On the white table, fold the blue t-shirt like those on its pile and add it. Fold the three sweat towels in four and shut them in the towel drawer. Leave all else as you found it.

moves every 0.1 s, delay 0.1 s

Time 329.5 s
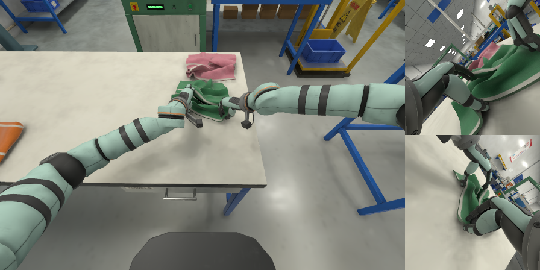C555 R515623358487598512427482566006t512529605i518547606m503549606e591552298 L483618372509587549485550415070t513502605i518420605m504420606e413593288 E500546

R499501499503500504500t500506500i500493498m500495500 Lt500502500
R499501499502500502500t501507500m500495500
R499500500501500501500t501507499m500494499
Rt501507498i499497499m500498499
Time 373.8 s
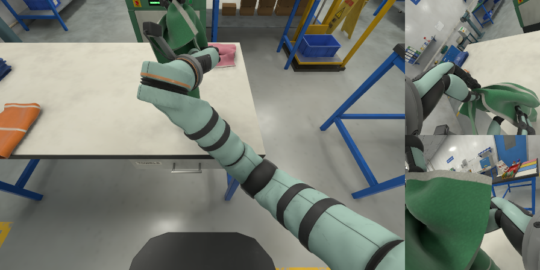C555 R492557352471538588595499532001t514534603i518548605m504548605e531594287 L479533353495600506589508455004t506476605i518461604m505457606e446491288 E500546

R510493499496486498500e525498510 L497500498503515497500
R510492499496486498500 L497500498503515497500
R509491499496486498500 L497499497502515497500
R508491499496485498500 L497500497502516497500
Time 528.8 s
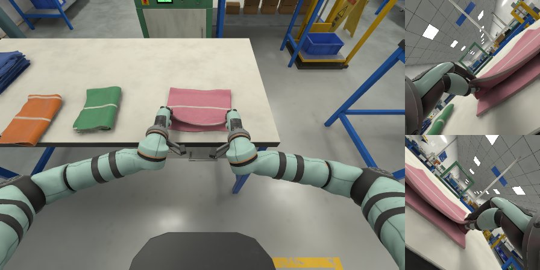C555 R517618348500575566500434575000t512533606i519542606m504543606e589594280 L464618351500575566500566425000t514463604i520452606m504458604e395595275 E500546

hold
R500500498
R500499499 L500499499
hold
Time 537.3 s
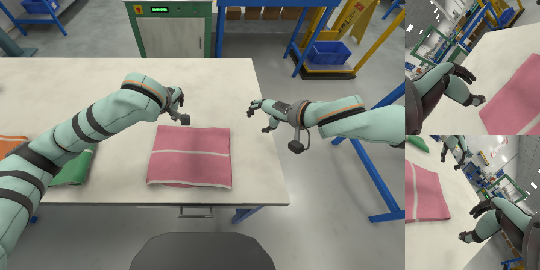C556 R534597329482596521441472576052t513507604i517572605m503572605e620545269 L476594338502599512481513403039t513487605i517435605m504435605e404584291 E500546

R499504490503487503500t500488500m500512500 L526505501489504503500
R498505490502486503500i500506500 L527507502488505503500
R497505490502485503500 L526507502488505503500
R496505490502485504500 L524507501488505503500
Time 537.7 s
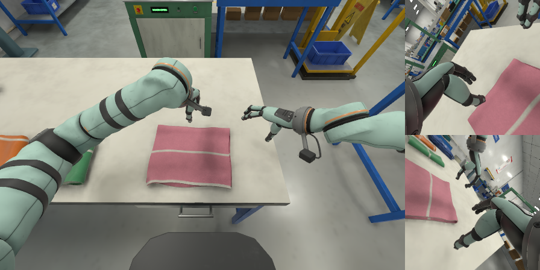C555 R533599325474594521428467561080t513494604i517586605m503586605e621543265 L488598338497600495474494404039t513486605i517435605m504435605e415580297 E500546

R496505491502487503500 L521507500490504502500
R494505493502488503500 L518507500491503502500
R494505494502489503500 L517507501491504502500
R496505496503488502500 L517508502490504502500
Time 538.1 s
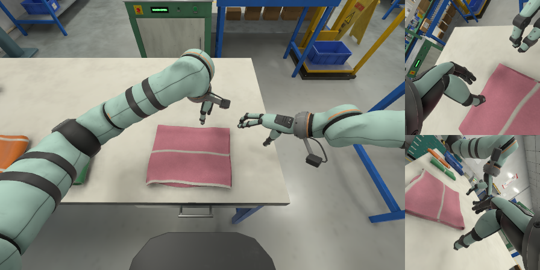C555 R531602322465592518420460545081t513493604i517586605m503586605e619535268 L497602338492597479469477408039t513486605i517435605m504435605e425577301 E500546

R494507494502486502500 L518510503490503503500
R491509493500485503500 L519512504490503504500
R488509494500485503500e482502524 L519513505490503504500
R485509495501485503500 L518513506491503504500
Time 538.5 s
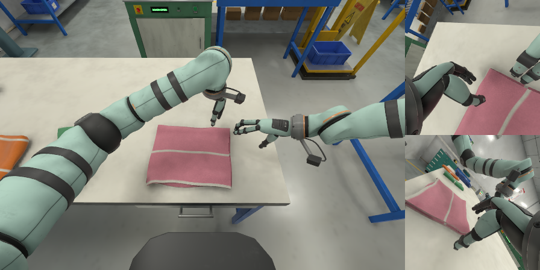C555 R528605320457589512414455525081t513493604i517586605m503586605e609525279 L506607340485592463466460415039t513486605i517435605m504435605e438575303 E500546

R483509495501486503500 L515513507491503503500
R483509496500487503500 L512513507492502503500
R484507497500489502500 L510512506494502503500
R488505498500492502500 L507509504495502502500
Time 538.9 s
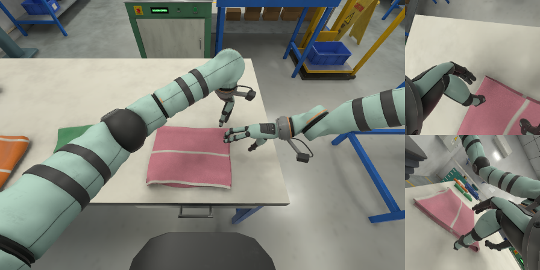C555 R521610318451587503413451506081t513493604i517586605m503586605e602528288 L512614343478584451466446423039t513486605i517435605m504435605e453571302 E500546

R492502498501495501500 L504505501497501501500
R495500498501498500500 L501501500
R498499499500499500500
hold
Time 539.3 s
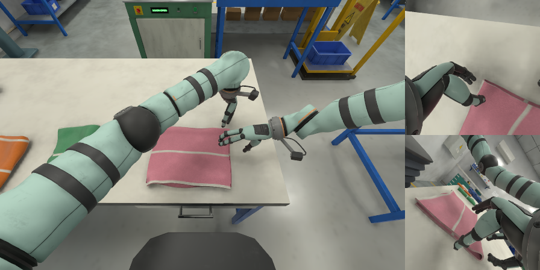C555 R518612318450587500413450500081t513493604i517586605m503586605e598530292 L514616344476582448465442426039t513486605i517435605m504435605e461567301 E500546

R499498499
hold
L499498498
R499498500 L498498497
hold
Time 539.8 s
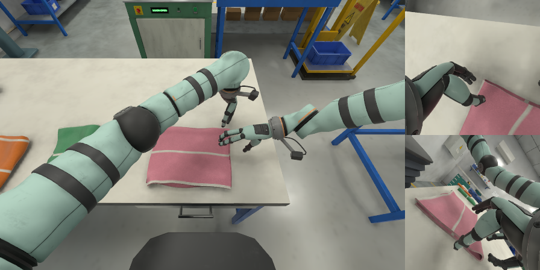C555 R518612318450587499413450500081t513493604i517586605m503586605e598530292 L514616344476582448465442426039t513486605i517435605m504435605e461567301 E500546

hold
hold
L499500498
L498501497
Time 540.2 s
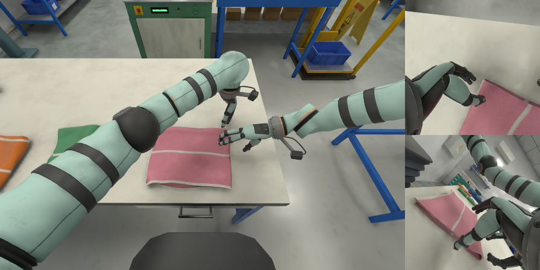C555 R518612318450587499413450500081t513493604i517586605m503586605e598530292 L514616344476582448465442426039t513486605i517435605m504435605e460568301 E500546

L498503497
L498504496
L497505494
L497505493
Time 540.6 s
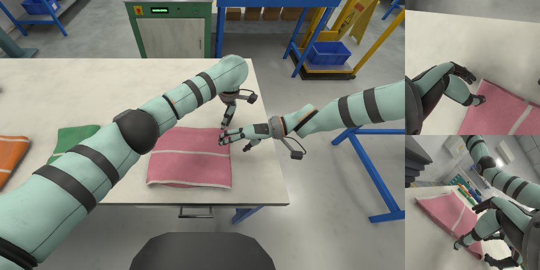C555 R518612318450587500413450500081t513493604i517586605m503586605e597530292 L514619343476582448465442426039t513486605i517435605m504435605e460569300 E500546

L498503492
L497501491
L497500491
L497498490
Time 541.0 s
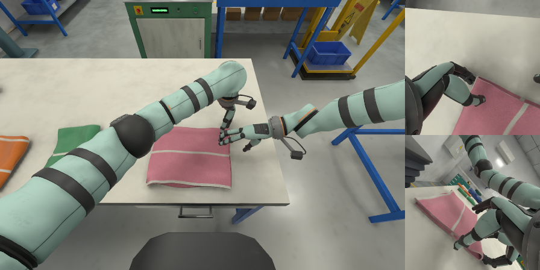C555 R518612318450587500413450500081t513493604i517586605m503586605e597530292 L513621340476582448465443426039t513486605i517435605m504435605e457573300 E500546

L497498490
L497499492
L498498493
L498498494
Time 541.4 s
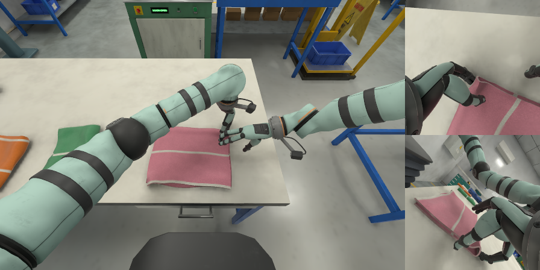C555 R518612318450587500413450500081t513493604i517586605m503586605e598530292 L512621337476582448465443426039t513486605i517435605m504435605e454575300 E500546

hold
hold
hold
L499499499t500495500i500505500m500504500
L500500500
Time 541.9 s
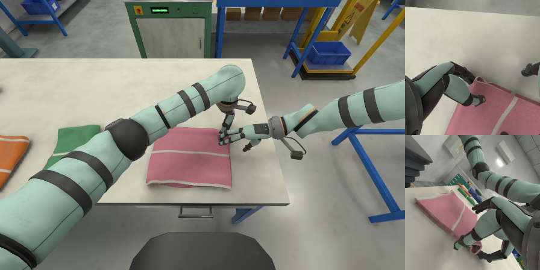C555 R518612318450587500413450500081t513493604i517586605m503586605e598530292 L512621336476582448465442426039t513486605i517435605m504435605e453576300 E500546

L500500501i500506500m500504501
L500499501t500496500i500506500m500504501
L500499500t500496500i500506500m500505500
L500500500t500496500i500506500m500506500
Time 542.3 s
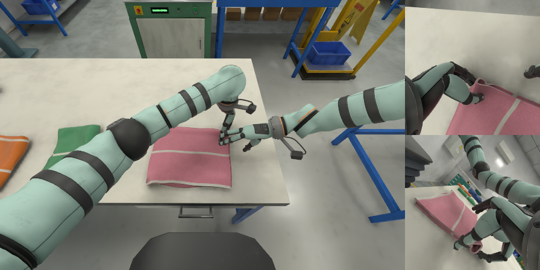C555 R518612318450587500413450500081t513493604i517586605m503586605e598530292 L513621337476582448465442426027t513481605i517443606m504440606e454576300 E500546

L499500501t500495500i500506500m500506500
L499499501t500495500i500506500m500505500
L500499501t500495500i500506500m500506500
L500500501t500495500i500506500m500506500
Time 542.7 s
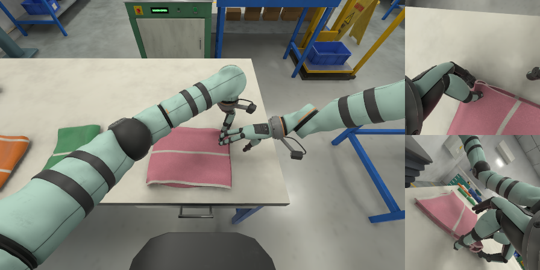C555 R518612318450587500413450500081t513493604i517586605m503586605e598530292 L513622338476582448465442426015t513476605i517450606m504447606e455575300 E500546

L500500500t500495500i500506500m500506500
L500499500t500494500i500507500m500506500
L500499500t499494499i500507498m500506499
Lt499492499i500508497m500506499
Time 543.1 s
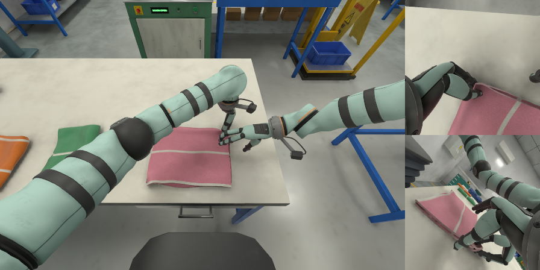C555 R518612318450587500413450500081t513493604i517586605m503586605e598530292 L513623339476582448465442426007t513473605i518454606m504453606e456575300 E500546

L499499499t499496499i500504499m500507499
hold
Lt500493498i500502499
Lt500486496i499507497m500502498
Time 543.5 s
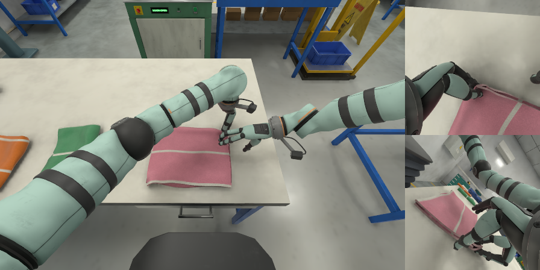C555 R518612318450587500413450500081t513493604i517586605m503586605e598530292 L514623339476582448465442426004t513474606i518457606m503458606e456575299 E500546

Lt501481494i499511495m500504497
Lt501477492i498514494m501505496
hold
hold
Lm500505497
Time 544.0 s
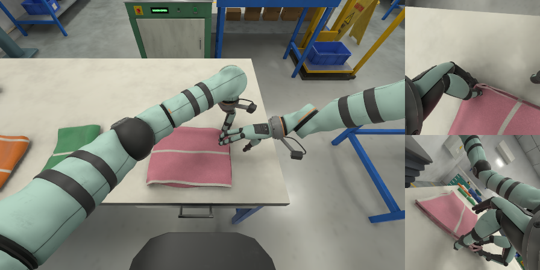C555 R518612318450587500413450500081t513493604i517586605m503586605e598530292 L513623339476582448465442426002t513472605i519458606m504458605e456575300 E500546

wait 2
R498500499 L498495498501501500500
R497501499 L498491498501502499500
R496502500 L498487497502504499500
R496504500501501500500 L497485496502505499500
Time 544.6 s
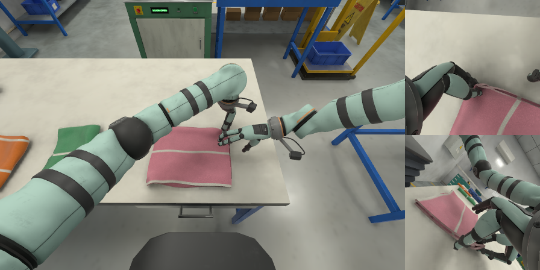C555 R518613318450587499413450500081t513493604i517586605m503586605e597531292 L513621339475583449463444426002t513472605i519458606m504458605e455575300 E500546

R496504500 L496484496502505499500
R496504500 L496484496503505498500
R496503500 L495485495502506498500
R497502500 L495486494502506499500
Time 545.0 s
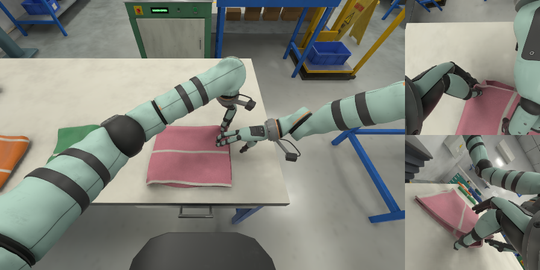C555 R516615319450586500414450501081t513493604i517586605m503586605e597533293 L512614337473585455456448427001t514472605i519458606m504458605e451574301 E500546

R497502500 L495488495502506499500
R497503500 L496489494501506498500
R498502500 L495489495501506499500
R498501500 L495489496502506499500
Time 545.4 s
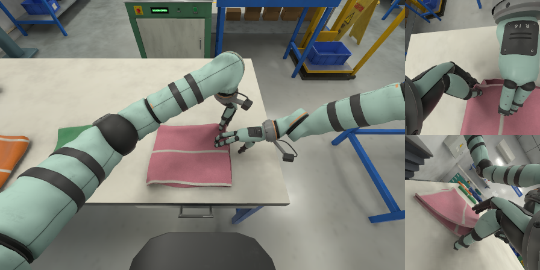C555 R515617319450586500414450501081t513493604i517586605m503586605e596535294 L510610336471587460448451430001t514472605i519457606m504458605e447574302 E500546

R497501500 L496489496502506498500
R497501500 L496489496502506498500
R497500500 L496489497501506499500
L496490497501505499500e499502501
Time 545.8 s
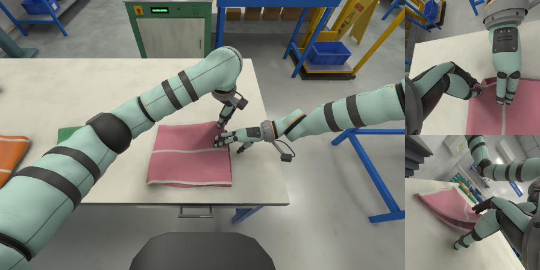C555 R514618320450586501414450500081t513493604i517586605m503586605e595536295 L509605335469589466440455434001t514472605i519457606m504458605e444574303 E500546

R498499500 L497493498501504499500
L498495499501503499500
hold
R499499499
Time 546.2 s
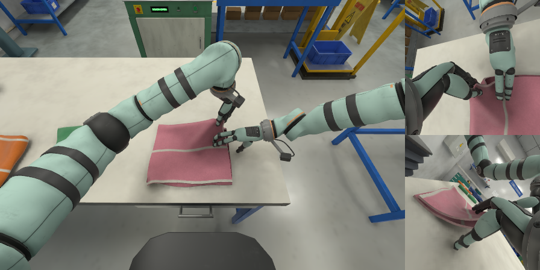C556 R514618320450586501414450501081t513493604i517586605m503586605e595536295 L508603334469590469436456437001t514472605i519457606m504458605e443574302 E500546

L499498498
hold
L499498499
Rt500503500i500499500m500498500
R497499500500496500500t500509500i500494500m500492500 L499498499
R495500501500492500500t500511500i500489500m500488500
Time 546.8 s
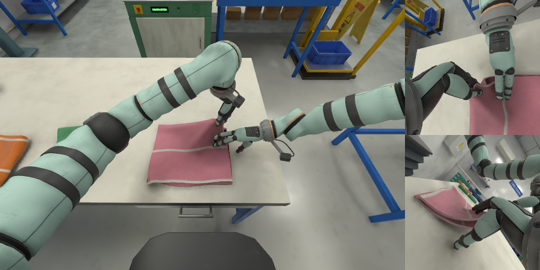C556 R514618320450586500414450500078t513495604i517585605m503585605e595536295 L508603334469590469436456437001t514472605i519457606m504458605e443574303 E500546

R493500501500492499500t500501500i500495500m500499500
R492500500500493499500t500507500i500496500m500498500
R491500500501495500500t500503500m500496500
R491500499t500504500m500498500
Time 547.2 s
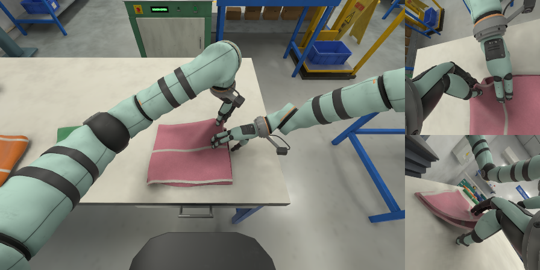C556 R511619320451587494414450490063t513503605i517577606m503579605e589536299 L508603334469590469436456437001t514472605i519457606m504458605e443574302 E500546

R491500498500499500500t500509500i500493500m500495500
R492500498t500501500i500497500m500498500
R492499498500501500500t500505500m500497500
R492499497500502500500t500496500m500499500
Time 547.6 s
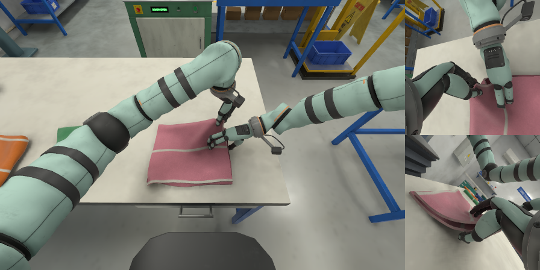C556 R508619320450587494414450488052t513508605i517572606m503574605e586537300 L508603334469590469436456437001t514472605i519457606m504458605e443574303 E500546

R493499495500502500500
R495498495500502500500
R497498497
hold
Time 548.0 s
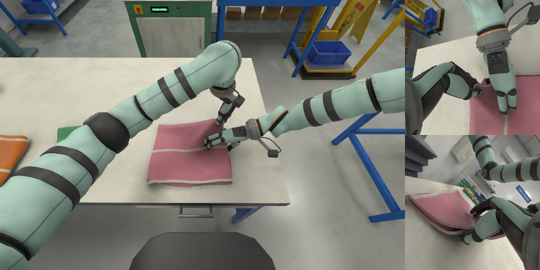C556 R505619319450587495414450491055t513505605i517573606m503573605e587538300 L508603334469590469436456437001t514472605i519457606m504458605e443574303 E500546

hold
R500498498t500501500i500499500m500498500
R500498496500501500500t500507500i500494500m500492500
R500499495t500511500i500489500m500488500
R501499495t500510500i501489500m500489500
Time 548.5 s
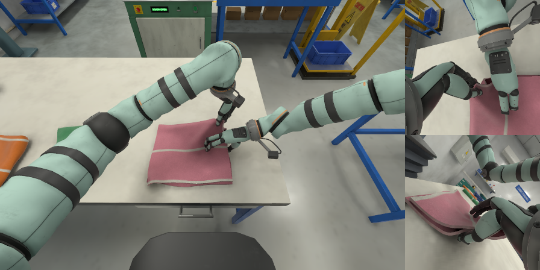C556 R505619318450587495414450492049t513508605i517570606m504569605e587538300 L508603334469590469436456437001t514472605i519457606m504458605e443574302 E500546

R502499495501501500500t500509500i501495500m500495500
R502500495t500503500i500496500m500497500
R502500494500501500500i500498500m500499500
R502500493t500505499i500493499m500496499
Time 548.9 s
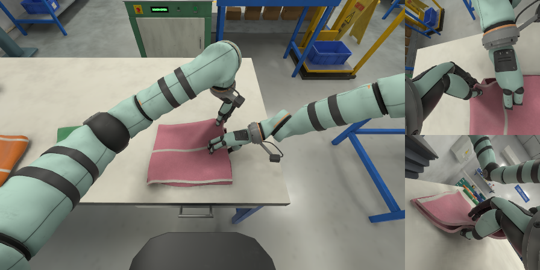C556 R506620316450587497414450492031t513517605i518561606m504561605e589538299 L508603334469590469436456437001t514472605i519457606m504458605e443574303 E500546

R502500493500501500500t501512497i500490498m500494499
R502500493
R501500493500501499500t500506499
R501500493500502499500t500500501i500499500m500498500
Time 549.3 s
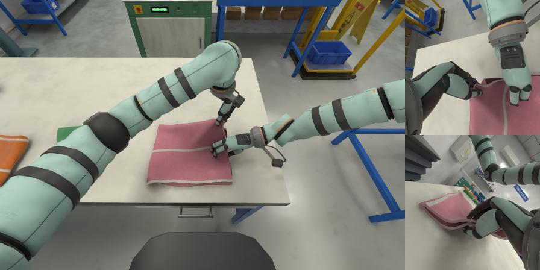C556 R508620313450587497414450494014t514527603i518552604m504555604e592539297 L508603334469590469436456437001t514472605i519457606m504458605e443574303 E500546

R500499492t500497501
R500499492500501500500t500497501i500501501
R500499492
R500499492500501500500t500498501
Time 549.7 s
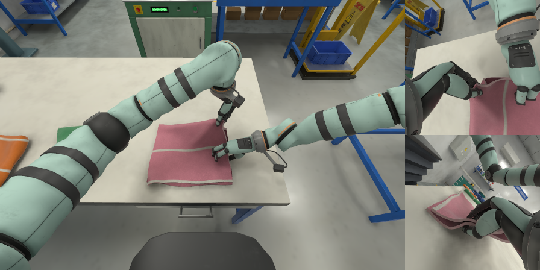C556 R508621310450587498413450496016t513525604i518552605m504554605e594540296 L508603334469590469436456437001t514472605i519457606m504458605e443574303 E500546

R499499492m500499500
R499499492500501500500
R500499492500502500500t500498500i500505500m500504500e503502498
R500499491t500496500i500507501m500506501
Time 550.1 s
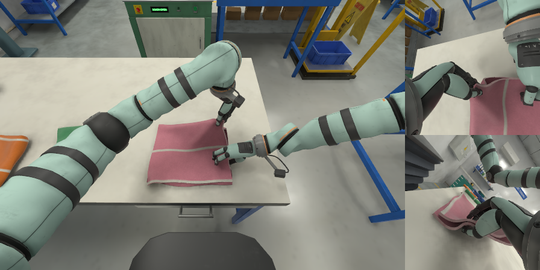C556 R508621307450587499413450497017t513523604i518552605m504553605e597541294 L508603334469590469436456437001t514472605i519457606m504458605e443574303 E500546

R500499491500501500500
R500498491500501500500i500504500
R500498492500502500500
R500499492t500499500
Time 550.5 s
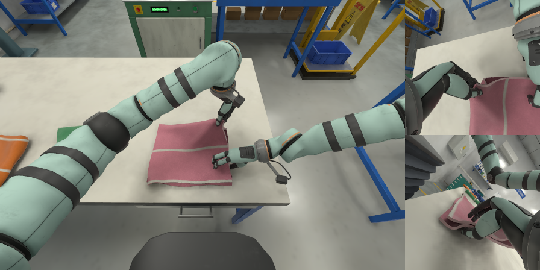C556 R509621304450587500413450499027t513520604i518559605m504559605e599542292 L508603334469590469436456437001t514472605i519457606m504458605e443574303 E500546

R499499494
hold
hold
hold
hold
